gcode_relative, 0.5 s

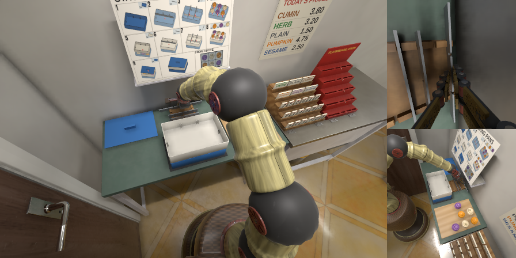R 735 244 38, 51 14 -85, 82 21 53, 6. Base. Camera 49 192 768, 57 -2 -82, -3 -100 0

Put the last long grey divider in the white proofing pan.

G91 G1 X-17.2 Y-3.9 Z29.0 A0.0 B0.0 C0.0 S0.0
